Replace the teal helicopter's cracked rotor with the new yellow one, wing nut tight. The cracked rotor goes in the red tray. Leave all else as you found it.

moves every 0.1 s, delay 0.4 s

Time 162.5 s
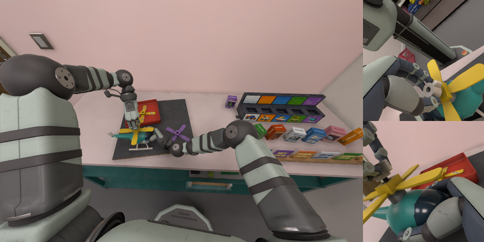C549 R449633338402518496496499600066t513500604i517577606m503580605r490576602e541578300 L443611336500600500468500595025t512482605i520444605m505446605r491465548e431534299 E508549

L501499499500449500500t500501500e474486475
L502499499500445500500
L501499499500445500500
L501499500501446500500
L501500500501445500500
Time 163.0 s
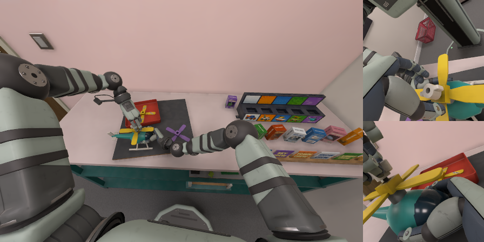C549 R449633338402518496496499600066t513500604i517577606m503580605r489576602e542578300 L443611336500600500426500568050t512492605i520430605m505430605r491466554e423531294 E508549

L501499500501445500500
L501499500500445500500
L501499500500445500500
L501500500501446500500
L501500500501446500500
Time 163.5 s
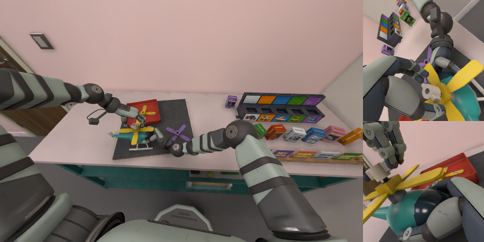C549 R449633338402518496496499600066t513500604i517577606m503580605r489576602e542578300 L443612336500600500403500476050t512493605i520430605m505430605r491466555e415521277 E508549

L500499500500445500500
L500498500500446500500
L500499500501446500500
L500499499501446500500
L500499499501445500500
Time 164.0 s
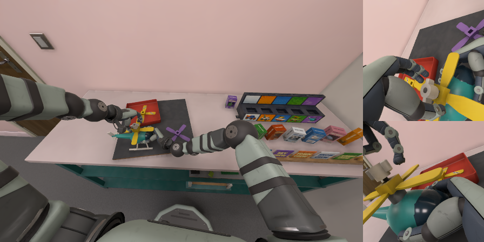C549 R449633338402518496496499600066t513500604i517577606m503580605r489576602e542578300 L443612336500600500475500403050t512492605i520430605m505430605r491466555e432509267 E508549

L500499499500445500500e534514516
L500499499501444499500e510514526
L499499499501445499500
L499499499501444500500e509520531
L500499498500444500500
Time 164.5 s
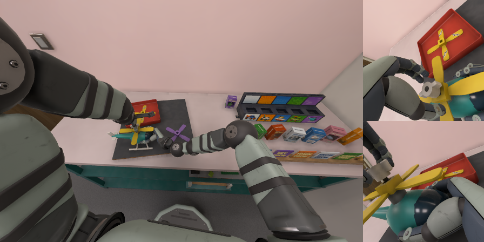C549 R449633338402517496496499600066t513500604i517577606m503580605r489576602e541578300 L442611337499600500557500418050t512492605i520430605m505430605r491466555e460510269 E508549

L501499497500445500500
L500499497500446500500
L501500498500445500500
L501500498500445500500
L501500498499445499500
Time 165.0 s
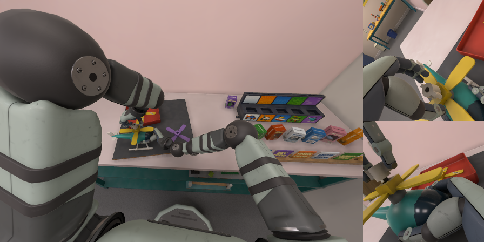C549 R449633338402517496496499600066t513500604i517577606m503580605r489576602e541578300 L442611337500600501600500504050t512492605i520430605m505430605r491466555e465519282 E508549

L501499498500446499500
L501499498500446500500e473518519
L501499498500454500500
L500499498500464500500
L501500498500479500500e480505505
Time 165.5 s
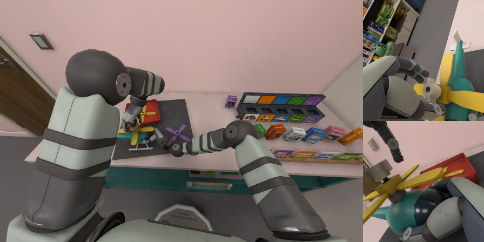C549 R449633338402518496496499600066t513500604i517577606m503580605r489576602e541578300 L442611336500600501552500585050t512492605i520430605m505430605r491466555e462532297 E508549

hold
hold
hold
L501499498500502499500t500499500i500501500m500501500
L500499498500503499500t500495500i500505500m500505500
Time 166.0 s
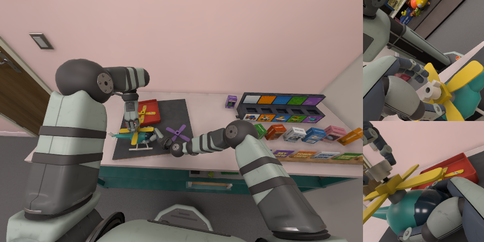C549 R449633338402518496496499600066t513500604i517577606m503580605r489576602e542578300 L443611336499600500481500598050t512492605i520430605m505430605r491466555e448537303 E508549

L500499498500503500500t500492500i500508500m500508500
Lt500490500i500510500m500510500
L501500498500501500500t500489500i500511500m500511500
L501500498500501500500t500489500i500511500m500511500
L501500499500502500500t500489500i500511500m500510500
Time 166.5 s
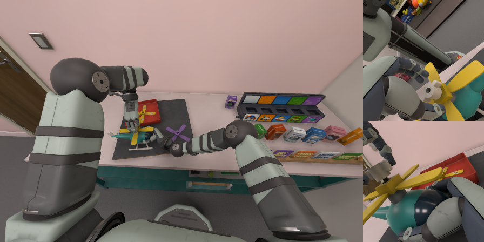C549 R449632338402518496496499600066t513500604i517577606m503580605r489576602e541578300 L443611336500600500483500599048t512491605i520431605m505431605r491466555e448536303 E508549

Lt500498500i500506500m500505500
L501499498500504500500t500498499i500501500m500500499
L501499497500507500500t501490496i499504498m500502498r500500499
L501500498500511500500t502480493i498508496m500507496r500500497
L501500498500517500500t502477491i498510496m500509496
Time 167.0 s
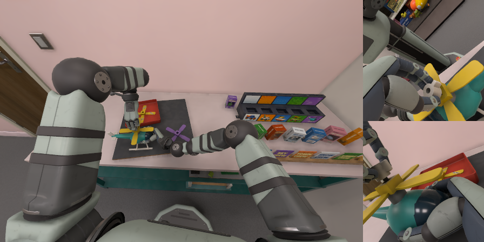C549 R449633338402518496496499600066t513500604i517577606m503580605r489576602e541578300 L443611336500600500486500599018t512478605i520447606m505448605r491466555e449536303 E508549

L500499498501526500500t502478492m500507497
L500499498501534500500i498511496m500507497r500500498
L500499498500543500500r500500498
L500499498500551501500r500500498
L500499498501555501500m499508497r500499498
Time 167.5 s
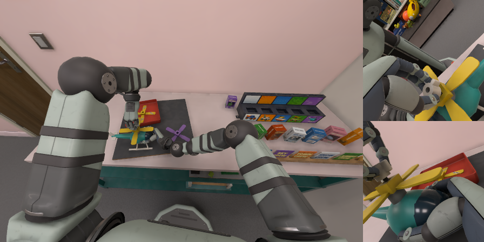C549 R449632338402518496496499600066t513500604i517577606m503580605r489576602e541578299 L443611336500600500502500600014t513476604i520449605m505451604r491466553e453535301 E508549

L500500498501556500500
Rr502496500 L499500499500555500500t501478492r500499498
L499500499500555500500e502478472
L500500499500555500500
L500500500500555500500t500479492i499511496r500499499
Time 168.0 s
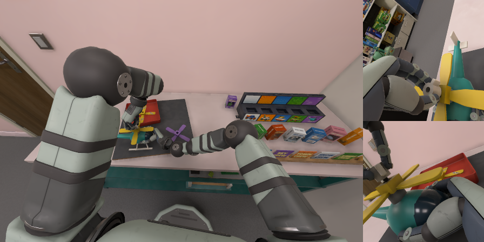C549 R449632338402517496496499600066t513500604i517577606m503580605r489576602e541578299 L442611336500600500572500569013t513476604i519449605m505451604r491466550e465528292 E508549

L500500500500556500500
L500500499500555499500e473482480
L500500499500556499500
L501500499501555500500t499479492
L501500499501554500500
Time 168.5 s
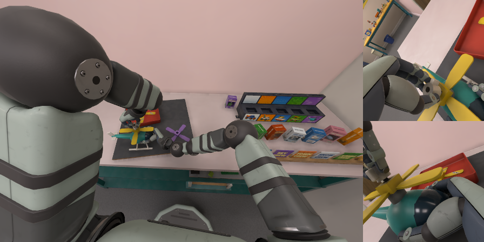C549 R449633338402517496496499600066t513500604i517577606m503580605r490576602e541578300 L442611336500600500597500477013t514475604i520449605m504451604r491465548e466516277 E508549

L502501499500554500500t498480493m501508496e441498494
L502501499500554499500e450503497
L503500498500554500500
L503500499500556500500
L502500499500556500500t504481493m499511495
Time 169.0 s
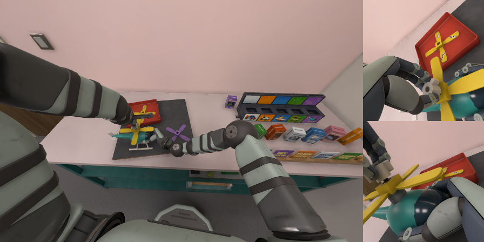C549 R449633338402518496496499600066t513500604i517577606m503580605r490576602e541578300 L442611337500600500535500406012t513474604i521449605m504450604r491464547e446509268 E508549

L501500498500557500500t506480493i498509497
L501500498500556500500
L502499498500556500500
L502499498500556500500
L502500497500555501500
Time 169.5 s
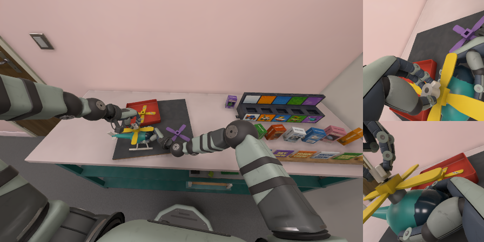C549 R450633338402518497496499600066t513500604i517577606m503580605r490576602e542578300 L443612337500600500435500424013t508475604i521450605m505449604r491464547e417516270 E508549

L501500497500556501500
L501499497500556500500
L501499497500555500500
L501499497500555500500
L501499497500554501500
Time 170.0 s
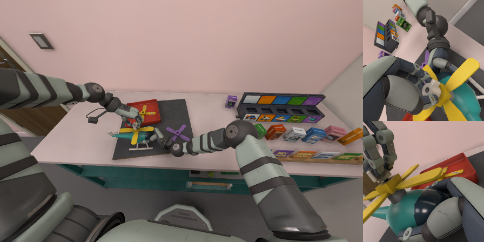C549 R450632338402518496496499600066t513500604i518577606m503580605r490576602e542578300 L443612336500600500401500514013t511475604i521450605m504450604r491464547e417526286 E508549

L501499497500547501500
L501499497500538501500
L501499497500521500500
L500499498500507500500
L500499498
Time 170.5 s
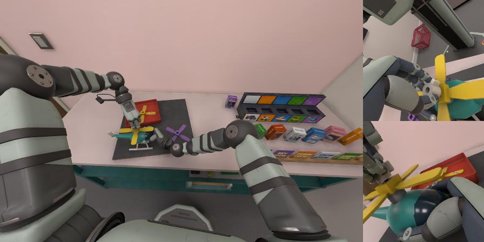C549 R449632338402518496496499600066t513500604i518577606m503580605r490576602e542578299 L443612336500600500456500590013t512475604i521450605m504451604r491464547e431534299 E508549

hold
Lt501483494i498508497m500507496
Lt500493499i499503499m500503499
L501499498500497500500t500501500i500499500m500499500
L501499498500496500500
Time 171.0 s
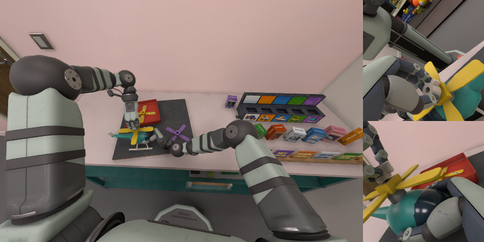C549 R449632338402518496496499600066t513500604i518577606m503580605r490576602e541578299 L442612336501600500482500598013t513475604i521450605m504451604r491464547e435534300 E508549

L501499498500496500500i500499500m500499500
L501499498500496501500t500500499i500499500m500499500
L501499498500496500500t500502500i500497500m500497500
L501499498501496500500t500505500i500493500m500492501r500501502
L501499498501494500500t500509500i500490500m500489501r500501504
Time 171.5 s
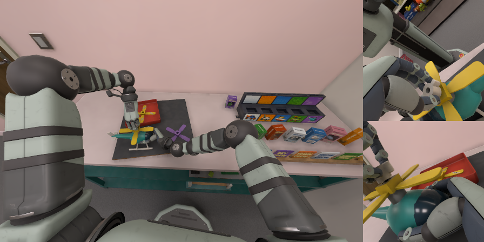C549 R449633338402518496496499600066t513500604i518577606m503580605r490576602e541578300 L443612336501600500478500597016t513478605i521449605m504450604r491464547e434534300 E508549

L501499499500489500500t500510500i499488500m501487501r500501504
L501500499500484500500t500510500i499488500m501488500r500501505
L500500499500475500500t500506500m501491500r500501504
L501499498500466500500r500501503
L501499499500457500500i500498500r500500502
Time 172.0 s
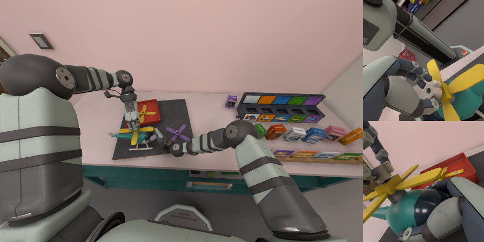C549 R449633338402518496496499600066t513500604i518577606m503580605r490576602e541578300 L443611336500600500469500595032t512485604i521440605m504440605r491465550e432534299 E508549

L501499499500450500500e472486475
L501499499500446500500
L501499499500445500500
L502499500500445500500
L502499500500445500500
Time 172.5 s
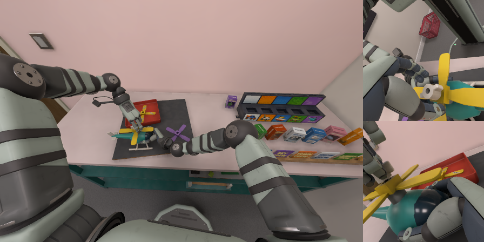C549 R449633338402518496496499600066t513500604i518577606m503580605r490576602e542578299 L443612336500600500416500554050t512492604i520430605m505430605r491466555e420529291 E508549

L501499500500446500500
L500499500501446500500
L501499500501446501500
L501500500500445501500
L501500500500446500500
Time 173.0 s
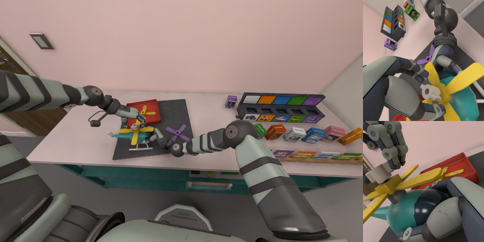C549 R449633338402518496496499600066t513500604i518577606m503580605r490576602e542578300 L443612336501600499405500468051t512492604i520429605m505430605r491466555e413522278 E508549

L500499500501445500500
L500498499501445500500
L500499499500447500500
L500499499500447499500
L500499500501446499500
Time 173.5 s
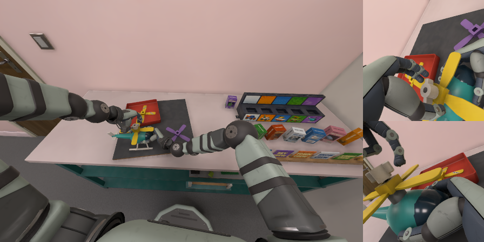C549 R449633338402518496496499600066t513500604i518577606m503580605r490576602e542578300 L443613336500600499483499401051t512492604i520429605m505430605r491466555e430510267 E508549

L500499499501444500500e542514515
L500499499500445500500
L499499499500444500500e511518528
L499499499500445500500e504520532
L500499498500444500500
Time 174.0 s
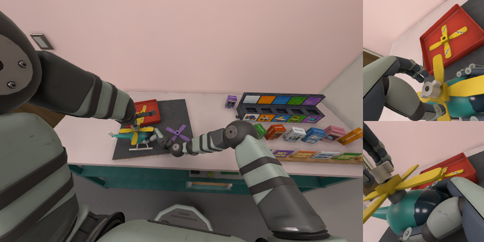C549 R449633338402517496496499600066t513500604i518577606m503580605r490576602e541579300 L442612336500600500563500423051t512492604i520429605m505430605r491466555e458510269 E508549

L500499497500444500500
L501499497500445500500
L501499498500446500500
L501500498500445500500
L501500498499445500500
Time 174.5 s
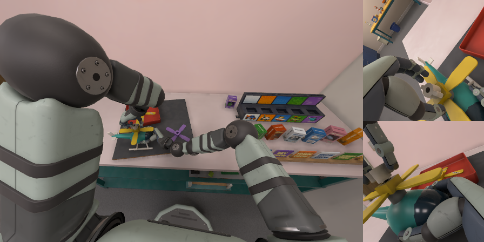C549 R449633338402518496496499600066t513500604i518577606m503580605r490576602e541578300 L442611336500600500598500521051t512492604i520429605m505430605r491466555e465521285 E508549

L501500498499445500500
L501499498500447500500e474518519
L501499497500453500500
L500499497500462499500e468508510
L501500498500477500500
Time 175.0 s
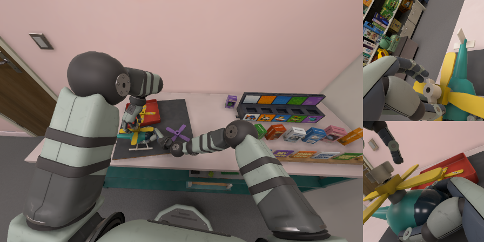C549 R449633338402518496496499600066t513500604i518577606m503580605r490576602e541578300 L442611336500600500545500589051t512492604i520429605m505430605r491466555e462532297 E508549

L501499499500491500500
hold
hold
L501500497500502500500t500498500i500501500m500501500e498499499
L500501497500503500500t500495500i500505500m500505500e497497498
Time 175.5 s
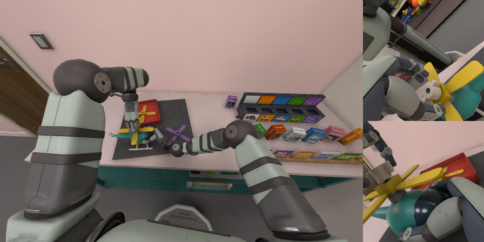C549 R449633338402518496496499600066t513500604i518577606m503580605r490576602e542578299 L443611336500600500481500598051t512492604i520429605m505430605r491466555e448538303 E508549

L500500497501503500500t500491500i500508500m500508500
L501499498501502500500t500489500i500510500m500510500
Lt500489500i500511500m500511500
L501500499500501500500t500490500i500511500m500511500
L500500499500502500500t500490500i500511500m500511500
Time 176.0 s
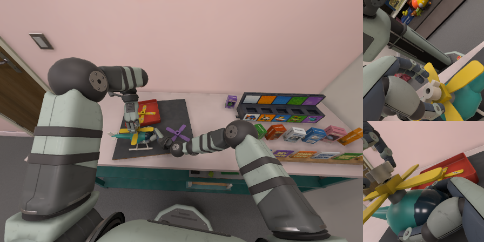C549 R449633338402518496496499600066t513500604i518577606m503580605r490576602e541578300 L443612336500600500484500599045t512490604i520432605m505432605r491466555e447536303 E508549

Lt500502500i500505500m500505500
L501500497500504500500t501499499i500501499m500501499
L501500497500507500500t502487496i499504498m500504497r500500499
L501499498500512500500t503475491i498510496m499509495r500500497
L501499499500517501500t503469487i498513495m499512494
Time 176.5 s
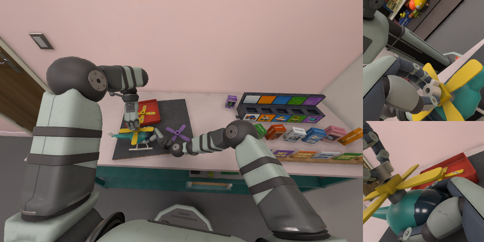C549 R449633338402518496496499600066t513500604i518577606m503580605r490576602e541578299 L442612336500600500486500599017t512478605i520449606m505449606r491466555e447536302 E508549

Ri499484499m500490500r500496500 L501499498500526501500
L501499497500535500500i498513495m500512494r500500498
L500499497500546500500r500500498
L500500498500553500500r500500498
L500500499500557500500r500500498
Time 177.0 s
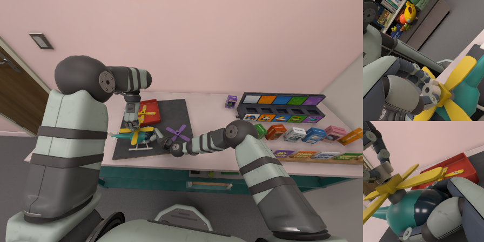C549 R449632338402517496496499600066t513500604i518577606m503580605r490576602e541578299 L442612336500600500512500599013t513476604i520450604m505450604r491466553e455534300 E508549

L500500498500558500500
L500500498501558500500r500499498
L500500499501558500500e500477471
L500500499500558500500e487477475
L500500499500558500500m498513494r500499498
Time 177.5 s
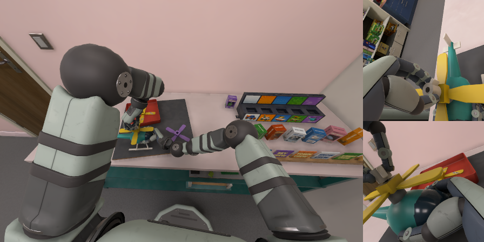C549 R449632338402518496496499600066t513500604i518577605m503580605r489576602e541578299 L442612336500600500586500551013t513476604i521451605m506450604r491466550e467525289 E508549

L500500499500558500500
L501500499500558500500
L501500498500558500500
L501500498500558500500
L501501498500557500500t502473489i497515494e441494491
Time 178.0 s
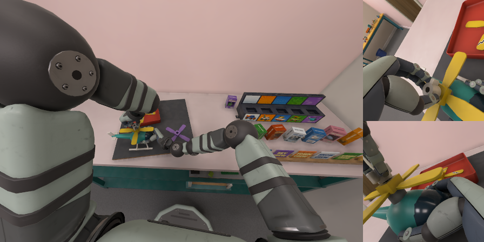C549 R449633338402518496496499600066t513500604i518577605m503580605r489576602e541578300 L442612336500600500588500453013t513475604i521450605m505450604r491464547e462514275 E508549

L502502498500556500500e454500494
L503501498500556500500e467504501
L504501498500558500500e463510508
L503500498500559500500e456515513
L502500498500559499500
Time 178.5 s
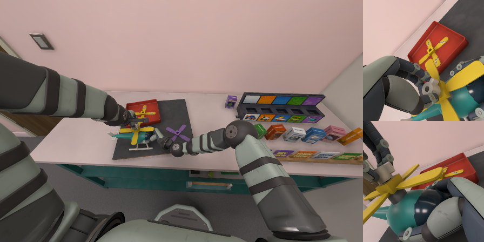C549 R449633338402518496496499600066t513500604i518577605m503580605r489576602e542578300 L442613337500600500517500402012t513474604i522450605m504450605r491464547e443509269 E508549

L502500498500558499500t507473488i495513494m500514492
L502500497500558500500
L502500497500558500500
L502499497500558500500
L501500497500557500500
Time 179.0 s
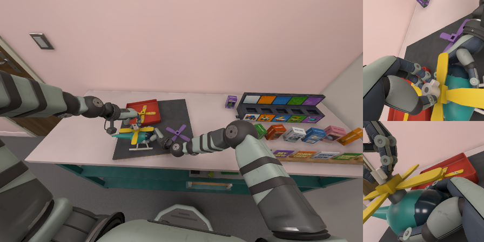C549 R450633338402518496496499600066t513500604i518577605m503580605r489576602e542578300 L443613337500600500425500434011t509474604i522452604m504450605r491464547e423514272 E508549

L501499497500557500500t507473488m499514493
L501499497499557501500
L501499497500556501500
L501499497500553501500
L501499497500547501500
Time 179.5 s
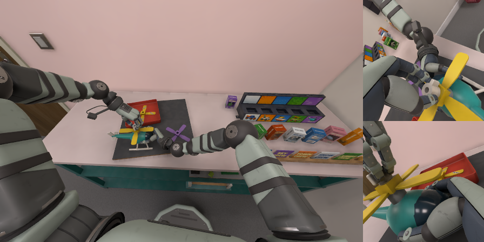C549 R449633338402518496496499600066t513500604i518577605m503580605r489576602e542578300 L443613336501600501408500540012t512475604i520451605m505450605r491464547e421528290 E508549

L501499498500538501500t501472488i498516493m501510494
L500499498500532500500
L500499498500525500500t496472488m501508495
L500499498500519501500e519502504
L500499497500511501500
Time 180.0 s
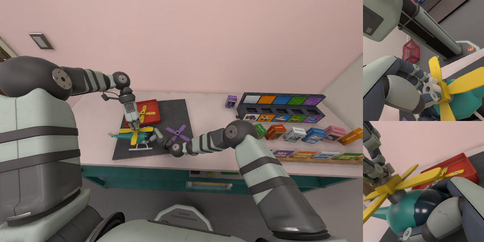C549 R449632338402517496496499600066t513500604i518577605m503580605r489576602e541578299 L443613336500600501466500594011t518475604i519449605m503454604r491464547e430534299 E508549

Lt493472488m500507496
hold
Lt491472488m500506497
L500499498500501501500
L501499498500507501500
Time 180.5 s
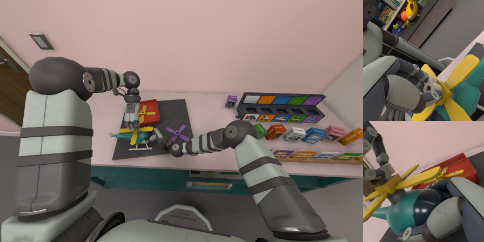C549 R449632338402517497497499600066t513500604i518577605m503580605r489576602e541578299 L442612336501600500500500600011t520475604i519449605m504454603r491464547e440536302 E508549

L501500498500513501500t491472488m501507496
L501499498500511500500
Lt489472487m501506496
hold
L500499498501501501500t487472487m500505497
